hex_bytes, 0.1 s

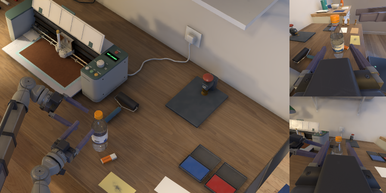R -151 1428 1013, 53 0 85, 85 0 -53, 56. L -176 1503 1111, 87 31 -38, -39 0 -92, 80. Camera 1643, 4 77 63, 100 -5 0

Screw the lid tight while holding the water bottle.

7FE7F07987C97FD7FF4DA81F7F67878178467F7000
